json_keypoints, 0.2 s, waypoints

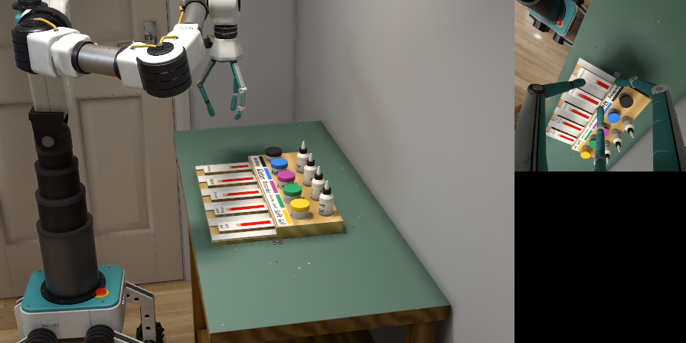R 489 -109 175, -1 0 -100, 100 8 -1, 66, tips 0 -39 200, 34 19 199, -34 20 200. Base. Camera 410 -1889 842, 8 90 -43, 100 -9 -1
{"arm": {"points": [490.2, -108.6, 295.5, 446.5, -112.6, 175.8, 531.9, -105.7, 175.1], "thumb": [0.0, -39.3, 199.6], "index": [33.8, 19.2, 199.2], "middle": [-34.0, 20.1, 199.8]}, "base": [0.0, 0.0, 0.000]}

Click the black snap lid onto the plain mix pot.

{"done": true}
